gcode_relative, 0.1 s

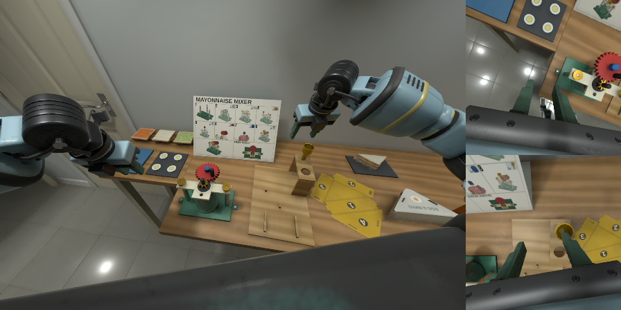R 504 -319 255, 29 -5 -95, -9 -100 2, 62. L 418 227 249, 33 -4 -94, -12 -99 0, 32. Base. Head -8 44. Camera 98 -12 583, 71 -10 -70, -14 -99 0

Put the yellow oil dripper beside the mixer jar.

T1 G91 G1 X1.1 Y-14.6 Z-6.1 A0.3 B-0.7 C-1.4 S61.8
